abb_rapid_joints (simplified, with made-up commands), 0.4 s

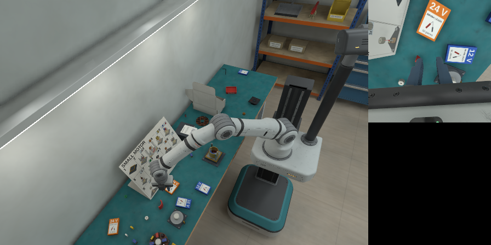R joints 44 56 66 0 58 111, 551 -477 120, -1 0 -100, -42 91 1, 24. Torso joints 545. Base. Camera 925 -9 1273, -55 -39 -74, -48 87 -11
MoveAbsJ [44.1,55.7,66.3,-0.3,58.3,111.1], v10, fine, tool0;
g_MoveTo 24.0;
Set_torso [544.9];
Set_base [0.0,0.0,0.0];

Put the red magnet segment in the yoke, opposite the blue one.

MoveAbsJ [44.2,55.6,66.6,-0.2,58.2,111.0], v150, fine, tool0;
Set_base [45.9,0.0,0.0];
